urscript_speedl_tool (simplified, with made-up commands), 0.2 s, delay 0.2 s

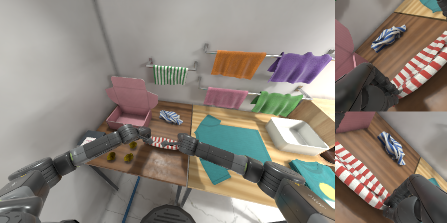R 74 620 361, 0 100 0, 3 0 100, 0, tips 15 36 126, 22 50 126, 4 51 127, -12 47 122, -28 49 109. L -126 621 402, 0 100 0, -37 0 -93, 0, tips 14 -39 125, 22 -51 126, 4 -50 125, -13 -47 121, -28 -48 110. Base. Head 8 42. Camera 1436, 0 68 73, 100 0 0

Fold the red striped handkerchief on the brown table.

right: speedl(in_tool([-0.007, 0.042, -0.117, 0.00, 0.00, 0.00]), a=5)
right: rq_move(255)
right: set_thumb([0.000, 0.000, 0.000])
right: set_index([0.000, 0.000, 0.000])
right: set_middle([0.000, 0.000, 0.000])
right: set_ring([0.000, 0.000, 0.000])
right: set_little([0.000, 0.000, 0.000])
left: speedl(in_tool([-0.008, -0.039, -0.116, 0.00, 0.00, 0.00]), a=5)
left: rq_move(255)
left: set_thumb([0.000, 0.000, 0.000])
left: set_index([0.000, 0.000, 0.000])
left: set_middle([0.000, 0.000, 0.000])
left: set_ring([0.000, 0.000, 0.000])
left: set_little([0.000, 0.000, 0.000])
set_base([0.000, 0.000, 0.00])
set_head([0.00, 0.00])
